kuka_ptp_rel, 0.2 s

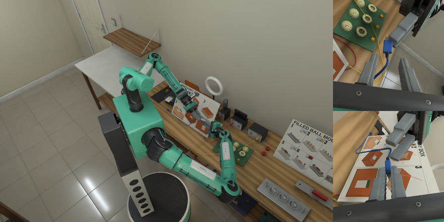R joints 54 49 -76 110 -43 37 -145, 487 -32 1053, -9 97 -24, 37 26 89, 9. L joints 96 47 -117 129 57 -17 -125, 465 29 1066, 21 -78 -58, -76 -51 41, 36. Torso joints 741. Base. Camera -69 -954 2247, 21 69 -69, 91 -40 -12

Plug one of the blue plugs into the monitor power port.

R: PTP_REL {A1 -0.50, A2 0.25, A3 0.27, A4 0.30, A5 0.45, A6 -0.63, A7 -1.57}
R: GRIP(0.2)
